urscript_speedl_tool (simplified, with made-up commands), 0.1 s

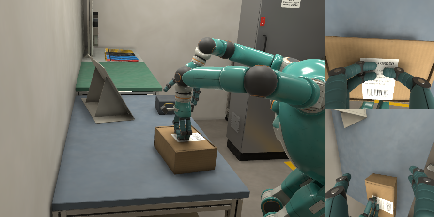R 97 382 1374, -41 90 -11, 86 43 28, 126, tips 0 -75 146, 12 74 147, -12 74 146. L 88 484 1142, -1 100 0, -31 0 95, 11, tips 0 15 128, 12 -14 129, -12 -13 130. Base. Camera 566, 1 31 95, 100 -5 0

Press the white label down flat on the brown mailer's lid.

right: speedl(in_tool([0.000, 0.000, 0.000, 0.00, 0.00, 0.00]), a=5)
right: rq_move(0)
right: set_thumb([0.000, 0.000, 0.000])
right: set_index([0.000, 0.000, 0.000])
right: set_middle([0.000, 0.000, 0.000])
left: speedl(in_tool([-0.089, -0.002, -0.003, 0.00, 0.00, 0.00]), a=5)
left: rq_move(228)
left: set_thumb([0.000, 0.000, 0.000])
left: set_index([0.000, 0.000, 0.000])
left: set_middle([0.000, 0.000, 0.000])
set_base([0.000, 0.000, 0.00])
